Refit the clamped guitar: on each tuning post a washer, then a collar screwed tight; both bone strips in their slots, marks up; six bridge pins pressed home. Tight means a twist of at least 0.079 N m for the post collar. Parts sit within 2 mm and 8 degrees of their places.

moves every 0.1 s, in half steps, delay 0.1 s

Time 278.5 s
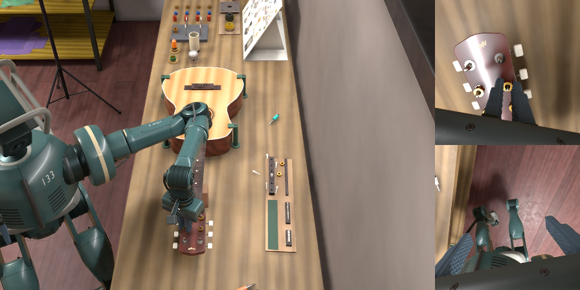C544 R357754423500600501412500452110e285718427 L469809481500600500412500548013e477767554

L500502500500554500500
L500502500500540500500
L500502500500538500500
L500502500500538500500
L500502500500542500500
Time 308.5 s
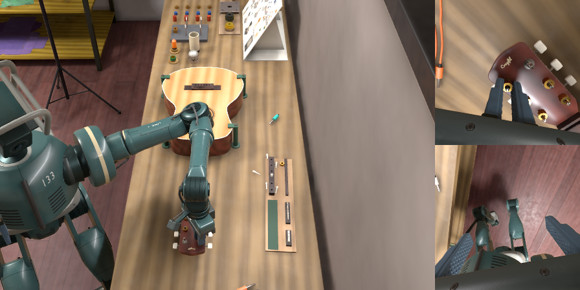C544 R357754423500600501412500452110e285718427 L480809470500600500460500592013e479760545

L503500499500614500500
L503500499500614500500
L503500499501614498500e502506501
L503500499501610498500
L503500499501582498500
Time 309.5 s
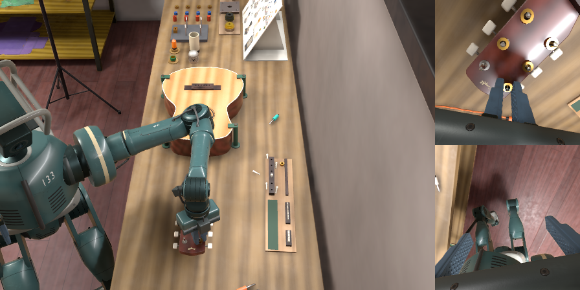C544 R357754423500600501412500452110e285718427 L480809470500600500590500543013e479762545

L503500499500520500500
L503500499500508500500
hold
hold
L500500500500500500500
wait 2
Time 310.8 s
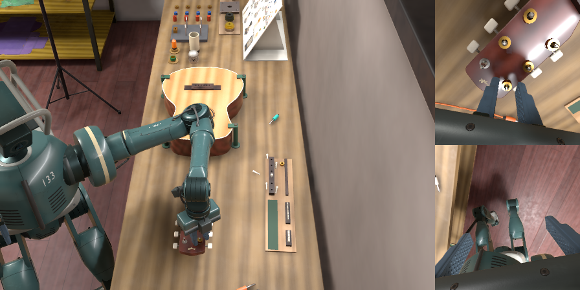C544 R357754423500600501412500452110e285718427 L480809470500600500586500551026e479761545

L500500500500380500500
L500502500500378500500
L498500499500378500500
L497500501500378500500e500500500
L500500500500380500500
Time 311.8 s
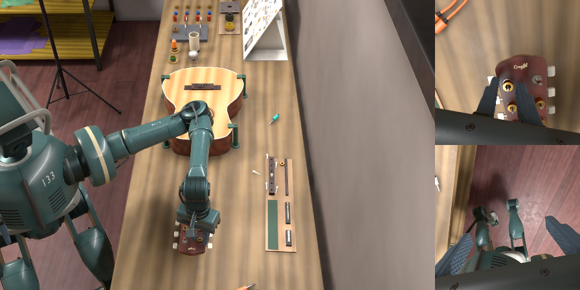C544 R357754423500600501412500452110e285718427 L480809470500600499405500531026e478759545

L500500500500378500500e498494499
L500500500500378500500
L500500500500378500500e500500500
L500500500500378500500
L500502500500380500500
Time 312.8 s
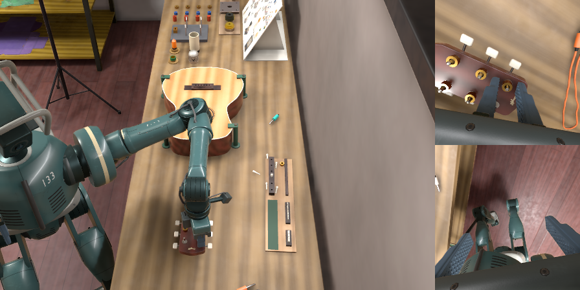C544 R357754423500600501412500452110e285718427 L480809470500600500533500406026e477756545

L500500500500388500500
L500500500500428500500
L500500500500472500500
hold
hold
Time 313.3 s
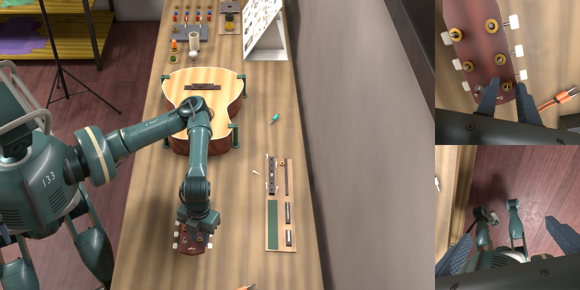C544 R357754423500600501412500452110e285718427 L480809470500600500590500456026e477754545

L500500500500520500482
L500500500500544500500
L500500500500574500500
L501500498500598500500e504512501
L501500498500610500500
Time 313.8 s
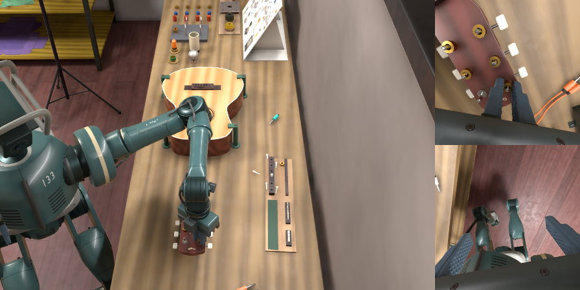C544 R357754423500600501412500452110e285718427 L480809470500600500573500431013e477755545

L501500498500606500500
L500500500500582500500
L500500500500554500500
L500500500500542500500
L500500500500538500500
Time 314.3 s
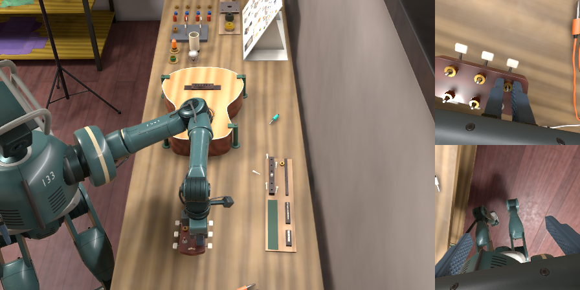C544 R357754423500600501412500452110e285718427 L480809470500600500500500400013e477756545

L500500500500536500500
L500500500500540500500e503508499
L500500500500568500500
L500500500500596500500
L500500500500608500500
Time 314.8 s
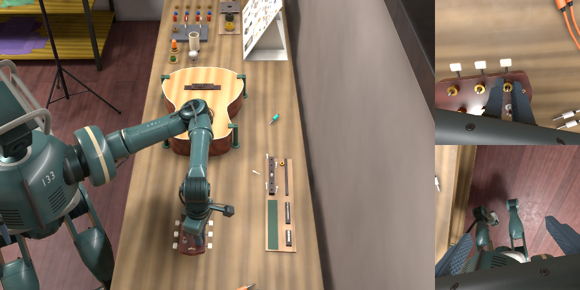C544 R357754423500600501412500452110e285718427 L480809470500600500458500409013e478757545

L502500501500612500500e502508501
L502500501500612500500
L502500501500608500500
L502500501500582500500
L502500501500556500500
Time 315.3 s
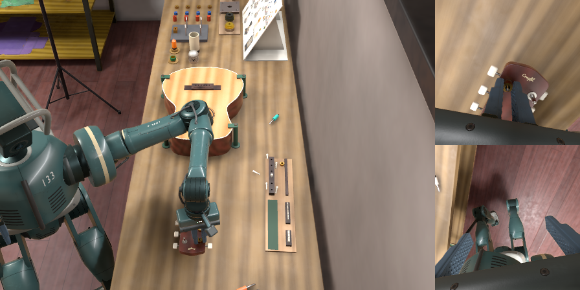C544 R357754423500600501412500452110e285718427 L480809470500600500401500485013e478758545

L502500501500540500500e502508497
L502500501500538500500
L502500501500536500500
L502500501500542500500
L502500501500568500500
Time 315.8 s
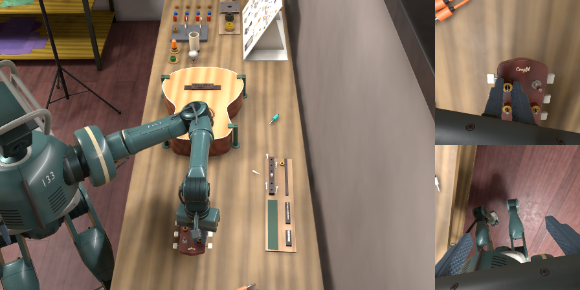C544 R357754423500600501412500452110e285718427 L480809470500600500404500528013e478759545

L502500501500594500500
L502500501501608498500e501504498
L502500501501612498500
L502500501502612501500
L503500499502612501500e502506497
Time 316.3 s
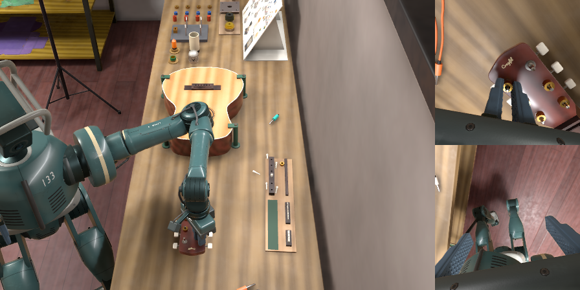C544 R357754423500600501412500452110e285718427 L480809470500600499456501590013e478760545

L503500499501612498500
L503500499501612498500
L503500499501614498500
L503500499501612498500
L503500499501612498500e503508499
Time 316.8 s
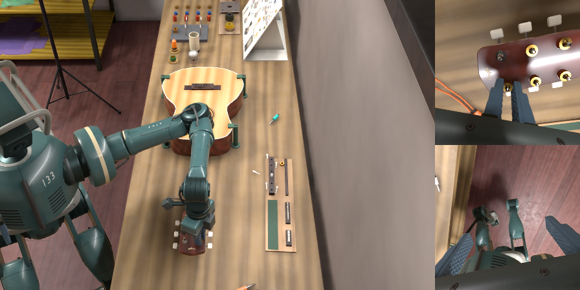C544 R357754423500600501412500452110e285718427 L480809470500600500545500589013e479761545

L503500499501606498500
L503500499501568498500
hold
hold
L503500499500500500500
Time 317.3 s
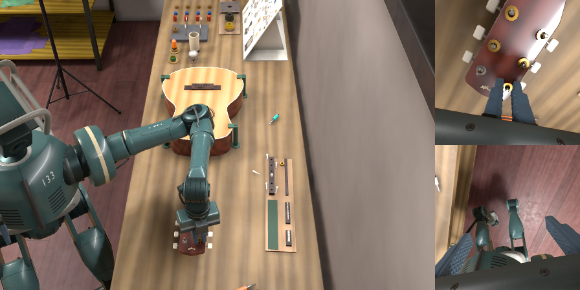C544 R357754423500600501412500452110e285718427 L480809470500600500596500529013e479762545

hold
hold
L503500499500480500512
L503500499498454499500
L501500498498422499500
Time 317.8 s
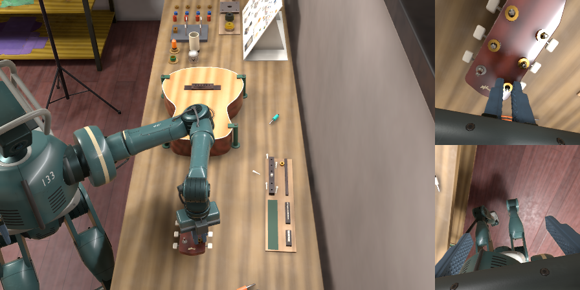C544 R357754423500600501412500452110e285718427 L480809470500600500596500529013e479762545

L500500500500394500500
L499500502500382500500
L500500500500378500500e500500500
L498500499500378500500
L500500500500380500500
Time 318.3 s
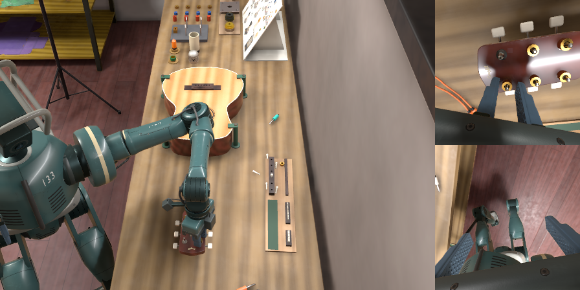C544 R357754423500600501412500452110e285718427 L480809470500600500531500595025e479761545

L500500500500380500500
L500500500500378500500e500500500
L500500500498378499500
L500500500498378499500
L500500500500380500500
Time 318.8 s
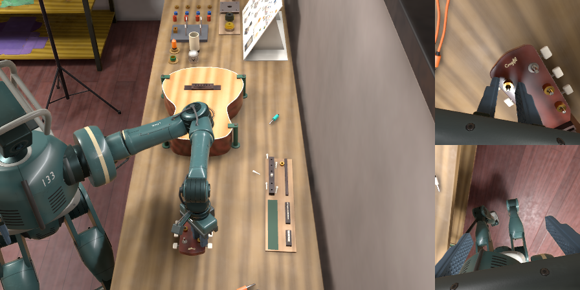C544 R357754423500600501412500452110e285718427 L480809470500600500429500570025e478760545

L500500500500378500500e500498500
L500500500498378499500
L500500500498380499500
L500500500500378500500
L500500500500378500500e498494499
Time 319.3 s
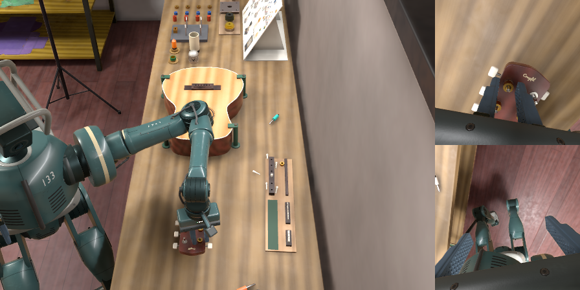C544 R357754423500600501412500452110e285718427 L480809470500600500405500468025e478758545

L500500500500378500500
L500500500500380500500
L500500500500378500500e499496502
L498500499500380500500
L500500500500378500500
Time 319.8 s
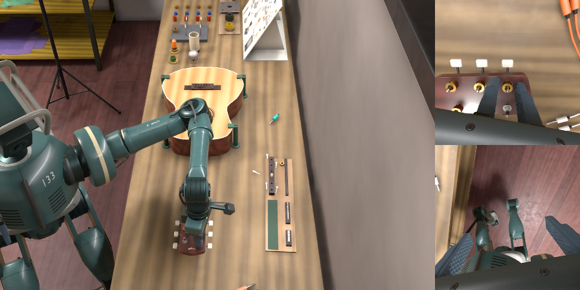C544 R357754423500600501412500452110e285718427 L480809470500600500476500403025e478757545

L500500500500378500500e499496502
L500500500500378500500
L500500500500388500500
L500498500500428500500
L500500500500472500500
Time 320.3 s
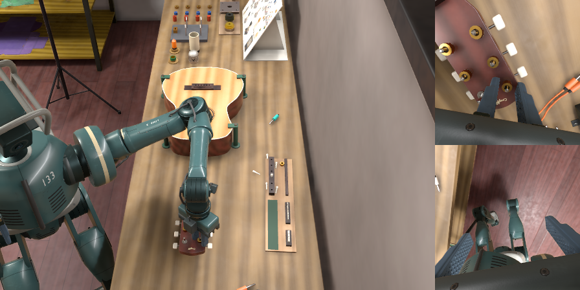C544 R357754423500600501412500452110e285718427 L480809470500600500576500435025e477755545

hold
hold
L500500500500520500483
L500500500500544500500e503508499
L500500500500572500500
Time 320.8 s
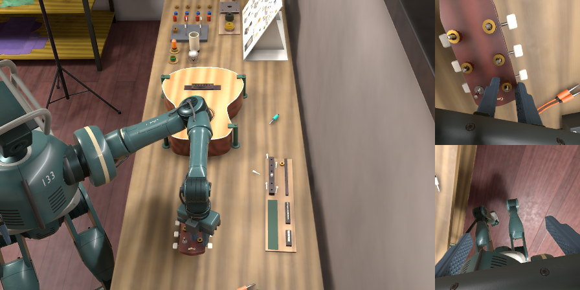C544 R357754423500600501412500452110e285718427 L480809470500600500586500449024e477754545

L501500498500594500500
L501500498500606500500
L501500498500608500500e503512502
L502500501500608500494
L502500501500604500500
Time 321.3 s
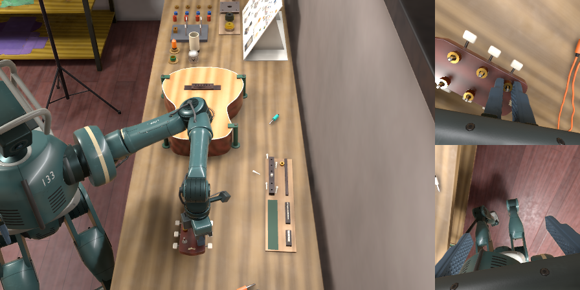C544 R357754423500600501412500452110e285718427 L480809470500600500530500405014e478756545

L501500498500578500500
L501500498500552500500
L501500498500538500500
L502500501500536500500
L502500501500536500500
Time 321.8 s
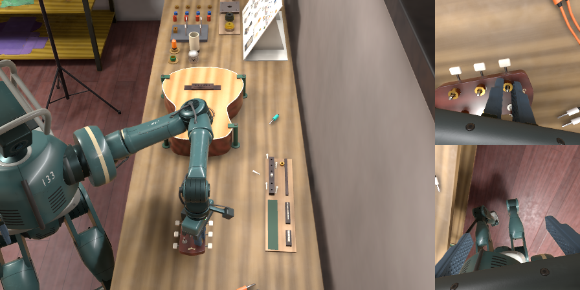C544 R357754423500600501412500452110e285718427 L480809470500600500460500409014e478757545

L502500501500540500500
L503500499500564500500e503508499
L503500499500590500500
L502500501500602500500
L502500501500602500500
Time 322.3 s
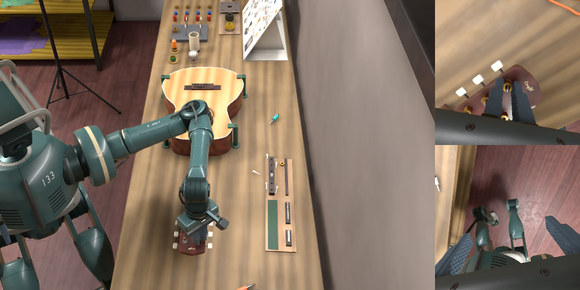C544 R357754423500600501412500452110e285718427 L480809470500600500422500437014e478758545

L502500501500580500500
L502500501500554500500e501506498
L502500501500538500500
L502500501500534500500
L502500501500534500500
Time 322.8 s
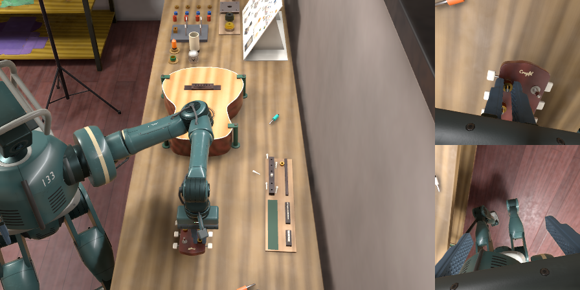C544 R357754423500600501412500452110e285718427 L480809470500600500400500507014e478759545

L502500501500540500500
L502500501500564500500
L502500501500592500500e502508497
L502500501500604500500
L502500501500606500500
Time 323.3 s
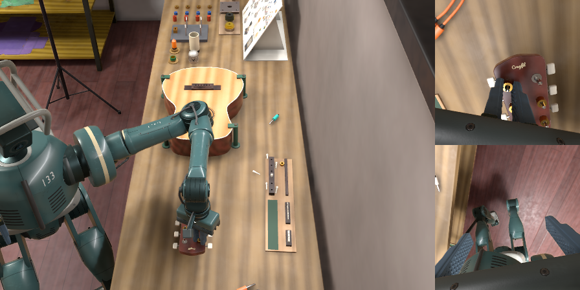C544 R357754423500600501412500452110e285718427 L480809470500600500417500556014e478760545

L503500499500608500500
L503500499500610500500
L503500499501608498500e502508497
L503500499501604498500
L503500499501586498500
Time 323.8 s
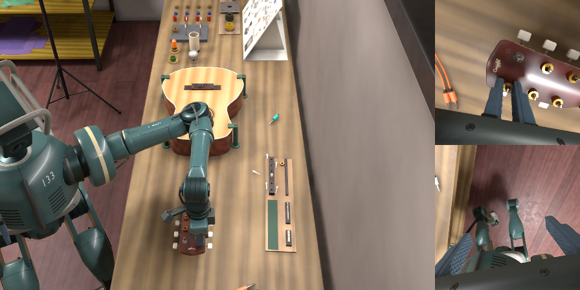C544 R357754423500600501412500452110e285718427 L480809470500600499501501600014e479761545

L503500499501568498500
L503500499501558498500
L503500499501554498500
L503500499501554498500
L503500499501552498500
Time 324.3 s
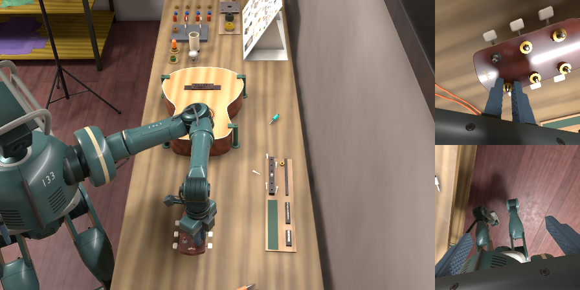C544 R357754423500600501412500452110e285718428 L480810470500600499561501579014e479761545

L500500500500494500500
L500500500500472500500
hold
hold
hold
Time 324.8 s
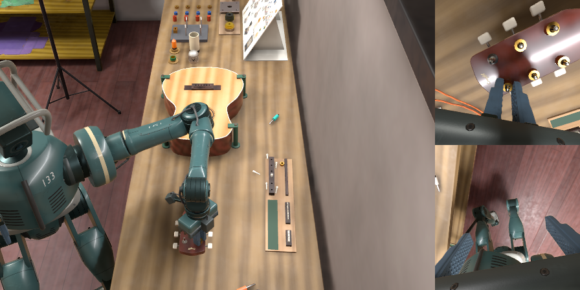C544 R357754423500600501412500452110e285718428 L480810470500600499567501575014e479761545

L500500500500524500500
L500500500500546500500
L500500500500536500500
hold
L500500500500504500500
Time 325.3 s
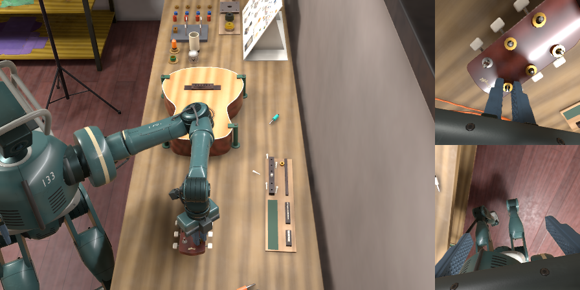C544 R357754423500600501412500452110e285718428 L480810470500600499580501559014e479761545

hold
hold
L500500500500502500510
L500496500501500498507
L500478500
L506460506500494500500
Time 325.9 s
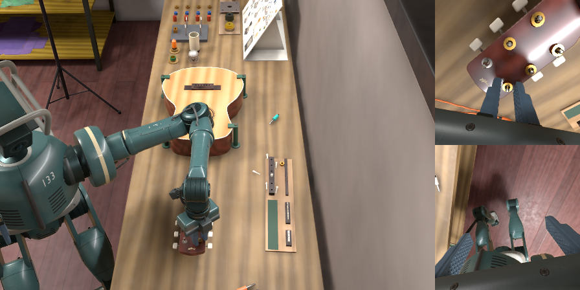C544 R357754423500600501412500452110e285718428 L480809470500600500581500558021e479760545

L524458533500458500500
L545470563500418500500e495538547
L556490582500398500500
L562506591500390500500
L562514591501390498500
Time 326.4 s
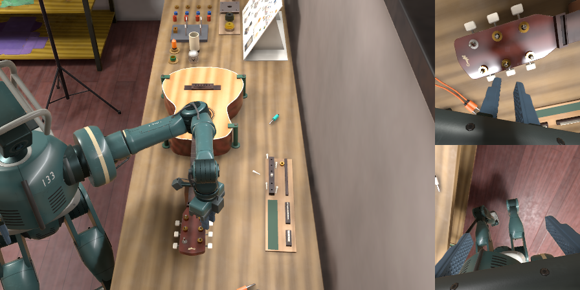C544 R357754423500600501412500452110e285718427 L486801479500600499553500585021e477766553

L559518589503394499500
L553518580502404501500
L546516568500418500500e486542529
L546514566501420498500e484526528
L552516577504410498500e481514533
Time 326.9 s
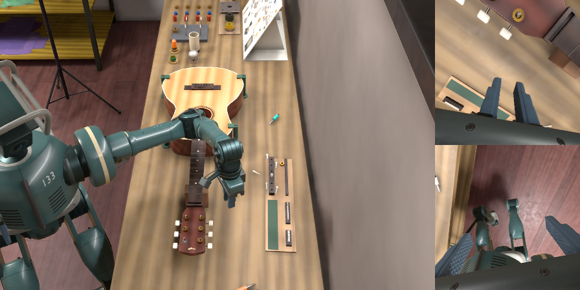C544 R357754423500600501412500452110e285718427 L501805501499600499463500593021e473782565

L558516586501400498500e479514532
L561518590501394498500e479516529
L559518589501392498500e483514522
L561520590501392498500
L564520589501392498500
